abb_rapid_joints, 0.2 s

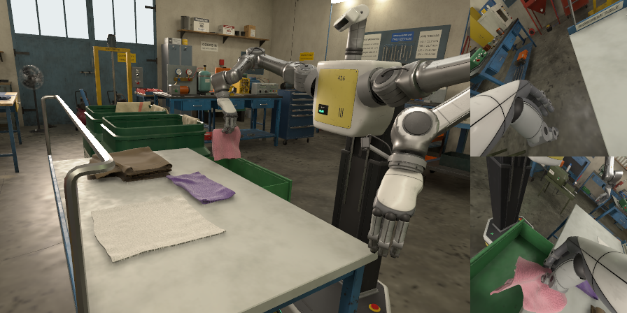R joints 73 100 -82 135 114 -58 -58, 419 -368 970, 5 -24 -97, -16 96 -24, 1, tips 18 45 134, 26 62 135, 7 64 136, -11 56 131. L joints 39 108 -72 121 55 -44 83, 474 590 922, -14 -10 -98, -81 -55 18, 31, tips 15 -27 134, 25 -74 136, 7 -75 136, -11 -75 132. Torso joints 720. Base. Camera 977 976 1236, -40 -88 -26, -92 40 4
T_ROB_R: MoveAbsJ [73.3,99.6,-81.6,134.6,113.6,-57.9,-58.2], vmax, fine, tool0;
T_ROB_R: g_MoveTo 1.4;
T_ROB_R: Set_thumb [17.7,45.3,133.6];
T_ROB_R: Set_index [26.4,62.1,135.3];
T_ROB_R: Set_middle [7.3,63.7,136.3];
T_ROB_R: Set_ring [-11.1,55.8,131.0];
T_ROB_L: MoveAbsJ [39.2,107.8,-72.4,120.8,55.3,-43.7,82.8], vmax, fine, tool0;
T_ROB_L: g_MoveTo 31.3;
T_ROB_L: Set_thumb [14.7,-27.0,134.4];
T_ROB_L: Set_index [24.7,-74.1,135.8];
T_ROB_L: Set_middle [6.8,-75.0,135.6];
T_ROB_L: Set_ring [-11.2,-75.4,131.5];
Set_torso [719.7];
Set_base [0.0,0.0,0.0];

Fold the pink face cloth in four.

T_ROB_R: MoveAbsJ [71.0,103.0,-82.7,135.9,112.3,-57.2,-60.9], vmax, fine, tool0;
T_ROB_R: g_MoveTo 0.0;
T_ROB_R: Set_thumb [21.8,79.3,115.2];
T_ROB_R: Set_index [21.5,41.2,125.6];
T_ROB_R: Set_middle [6.2,50.4,130.0];
T_ROB_R: Set_ring [-11.2,56.4,130.8];
T_ROB_L: MoveAbsJ [39.3,107.7,-72.4,120.7,55.3,-43.8,82.8], vmax, fine, tool0;
T_ROB_L: g_MoveTo 31.0;
T_ROB_L: Set_thumb [14.6,-26.9,134.4];
T_ROB_L: Set_index [24.7,-74.3,135.9];
T_ROB_L: Set_middle [6.8,-74.3,135.8];
T_ROB_L: Set_ring [-11.1,-75.4,131.5];
Set_base [0.0,-0.1,0.0];
